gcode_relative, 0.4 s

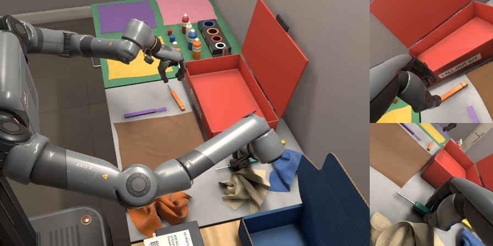R 680 -168 20, 3 4 -100, 3 100 4, 9, tips 16 34 124, 25 59 125, 6 60 124, -13 42 57. L 558 175 110, 1 0 -100, -99 -12 -1, 30, tips 17 -23 124, 26 -70 125, 6 -70 125, -13 -40 66. Base. Camera 300 -844 971, 20 67 -72, 96 -28 1

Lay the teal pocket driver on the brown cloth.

T1 G91 G1 X-19.1 Y4.5 Z40.8 A-0.1 B0.1 C-7.5 S0.0
T2 G91 G1 X0.0 Y0.0 Z0.0 A0.0 B0.0 C0.0 S30.4
